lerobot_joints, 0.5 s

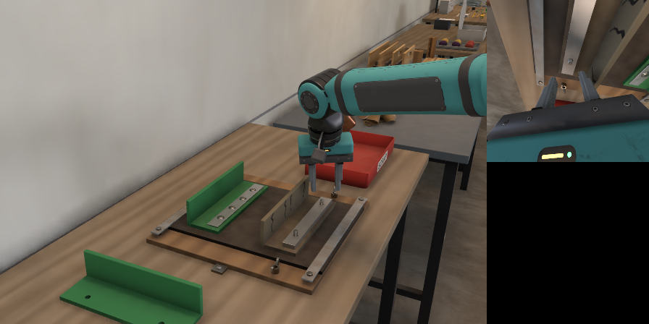R joints 20 -6 111 -12 69 43, 561 -230 918, 2 -22 -97, 86 50 -9, 42. Camera 149 714 1402, 51 -76 -39, -83 -56 1
{"j1.pos": 20.0, "j2.pos": -6.0, "j3.pos": 111.1, "j4.pos": -12.4, "j5.pos": 69.4, "j6.pos": 43.0, "grip.pos": 38}

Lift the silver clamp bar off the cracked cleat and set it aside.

{"j1.pos": 3.2, "j2.pos": -9.5, "j3.pos": 119.3, "j4.pos": -31.3, "j5.pos": 68.3, "j6.pos": 91.4, "grip.pos": 38}
